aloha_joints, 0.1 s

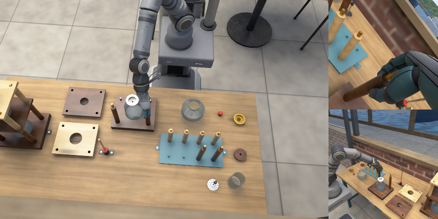R joints 63 25 44 111 17 20 -52, 509 -126 168, 3 2 -100, 98 17 3, 25, tips 13 21 105, 18 59 106, 3 57 105. Torso joints 468. Base. Camera 1012 -47 1206, -45 0 -90, -6 100 3
[1.102, 0.441, 0.762, 1.930, 0.301, 0.347, -0.901, 0.30, 0.013, 0.021, 0.105, 0.018, 0.059, 0.106, 0.003, 0.057, 0.105, 0.468, 0.000, 0.000, 0.000]

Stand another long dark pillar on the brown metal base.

[1.101, 0.441, 0.762, 1.929, 0.300, 0.347, -0.901, 0.39, 0.013, 0.018, 0.105, 0.018, 0.062, 0.106, 0.003, 0.061, 0.105, 0.468, 0.000, 0.000, 0.000]
